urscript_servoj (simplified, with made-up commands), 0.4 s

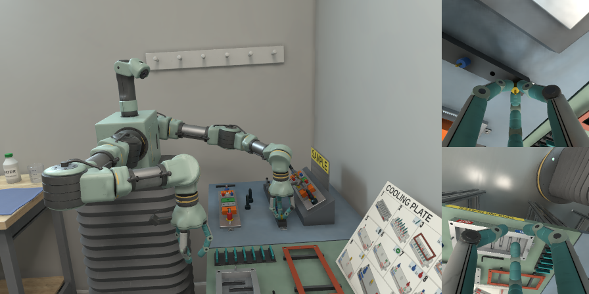R joints 72 101 -76 133 -122 103 108, 259 -463 985, 0 0 -100, 31 95 0, 30, tips 0 -22 147, 20 12 147, -20 12 147. L joints 81 -6 -92 49 -127 100 -5, 578 -66 891, 0 0 -100, 87 -50 0, 8, tips 0 12 146, 10 -6 146, -11 -6 146. Torso joints 400. Base. Camera 347 -1332 1502, 1 97 -25, 100 -2 -6
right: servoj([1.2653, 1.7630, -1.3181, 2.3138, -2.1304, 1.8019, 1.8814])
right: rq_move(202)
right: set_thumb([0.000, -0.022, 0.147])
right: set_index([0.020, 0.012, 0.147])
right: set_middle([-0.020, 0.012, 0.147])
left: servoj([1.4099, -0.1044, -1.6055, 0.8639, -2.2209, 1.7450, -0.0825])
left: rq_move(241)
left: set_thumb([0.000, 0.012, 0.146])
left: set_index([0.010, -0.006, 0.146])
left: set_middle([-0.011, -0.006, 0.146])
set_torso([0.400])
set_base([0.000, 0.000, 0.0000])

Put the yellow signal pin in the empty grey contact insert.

right: servoj([1.2656, 1.7632, -1.3176, 2.3155, -2.1309, 1.8028, 1.8827])
right: set_middle([-0.019, 0.012, 0.147])
left: servoj([1.4843, 0.0060, -1.5897, 1.1270, -2.2204, 1.8307, 0.0778])
left: rq_move(255)
left: set_thumb([0.000, 0.001, 0.141])
left: set_index([-0.003, 0.002, 0.138])
left: set_middle([0.003, 0.001, 0.138])
set_base([0.000, 0.000, 0.0006])
